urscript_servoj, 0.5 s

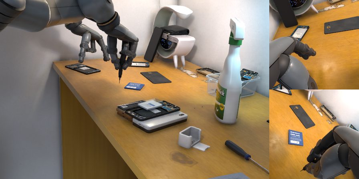R joints -8 50 -24 119 16 -57 43, 490 -287 110, 1 1 -100, 100 0 1, 1, tips 17 37 123, 24 54 124, 6 55 125, -14 43 56. L joints 25 13 -49 83 7 -58 64, 577 -41 66, -6 -29 -96, -100 -1 7, 96, tips 16 13 122, 29 -101 125, 6 -107 125, -13 -40 66. Torso joints 723. Base. Camera -174 -1048 377, 65 68 -32, 73 -68 4
servoj([-0.1337, 0.8747, -0.4136, 2.0856, 0.2835, -0.9926, 0.7471]) # right
rq_move(252) # right
set_thumb([0.017, 0.037, 0.123]) # right
set_index([0.024, 0.054, 0.124]) # right
set_middle([0.006, 0.055, 0.125]) # right
set_ring([-0.014, 0.043, 0.056]) # right
servoj([0.4361, 0.2222, -0.8556, 1.4481, 0.1150, -1.0126, 1.1252]) # left
rq_move(0) # left
set_thumb([0.016, 0.013, 0.122]) # left
set_index([0.029, -0.101, 0.125]) # left
set_middle([0.006, -0.107, 0.125]) # left
set_ring([-0.013, -0.040, 0.066]) # left
set_torso([0.723])
set_base([0.000, 0.000, 0.0000])

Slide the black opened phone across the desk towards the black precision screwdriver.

servoj([-0.1336, 0.8752, -0.4131, 2.0865, 0.2846, -0.9935, 0.7471]) # right
rq_move(255) # right
set_thumb([0.019, 0.054, 0.117]) # right
set_index([0.023, 0.046, 0.121]) # right
set_middle([0.006, 0.045, 0.120]) # right
servoj([0.3377, 0.2268, -0.7678, 1.4500, -0.1398, -1.1264, 0.9873]) # left
set_index([0.030, -0.106, 0.123]) # left
set_base([0.000, 0.000, -0.0002])
